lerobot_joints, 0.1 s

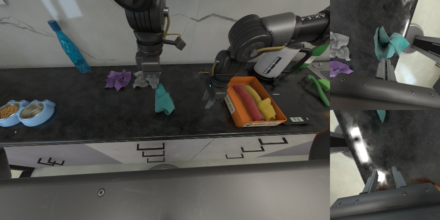R joints 114 35 -111 126 -71 12 89, 438 -222 102, 0 5 -100, 100 0 0, 40. L joints 130 4 -103 106 -68 36 102, 431 19 236, -1 0 -100, -100 4 1, 2. Torso joints 688. Base. Head -3 56. Camera 122 -4 522, 56 -3 -83, -5 -100 0
{"right_j1.pos": 114.0, "right_j2.pos": 35.4, "right_j3.pos": -111.0, "right_j4.pos": 125.7, "right_j5.pos": -70.6, "right_j6.pos": 11.9, "right_j7.pos": 89.2, "right_grip.pos": 36, "left_j1.pos": 129.8, "left_j2.pos": 4.0, "left_j3.pos": -103.5, "left_j4.pos": 105.7, "left_j5.pos": -68.3, "left_j6.pos": 35.5, "left_j7.pos": 101.6, "left_grip.pos": 2, "t1.pos": 688.0, "forward.pos": 0.0, "left.pos": 0.0, "turn_left.pos": 0.0, "pan.pos": -3.1, "tilt.pos": 56.1}

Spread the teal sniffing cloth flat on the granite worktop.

{"right_j1.pos": 114.1, "right_j2.pos": 35.4, "right_j3.pos": -111.0, "right_j4.pos": 125.7, "right_j5.pos": -70.6, "right_j6.pos": 12.0, "right_j7.pos": 89.1, "right_grip.pos": 36, "left_j1.pos": 134.8, "left_j2.pos": 3.1, "left_j3.pos": -104.1, "left_j4.pos": 100.3, "left_j5.pos": -69.5, "left_j6.pos": 42.3, "left_j7.pos": 98.0, "left_grip.pos": 0, "t1.pos": 687.0, "forward.pos": 0.0, "left.pos": 0.0, "turn_left.pos": 0.0, "pan.pos": -3.1, "tilt.pos": 56.1}
